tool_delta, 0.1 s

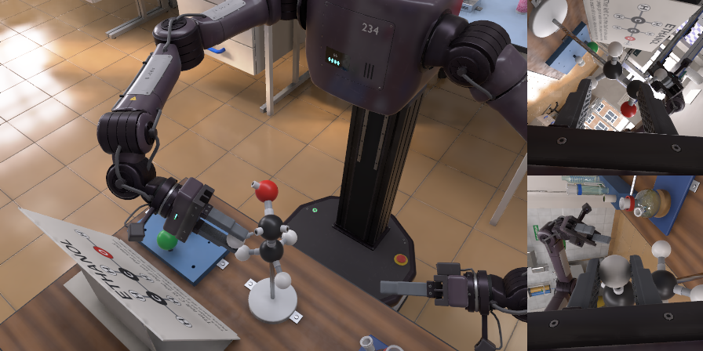R -65 634 458, 85 39 -36, -41 91 2, 29. L 198 702 400, -93 28 23, -35 -81 -46, 47. Base. Camera 1653, -2 72 69, 100 3 0

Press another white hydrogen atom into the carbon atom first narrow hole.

R494500502500501500471 L498500501500500500500 B500500500
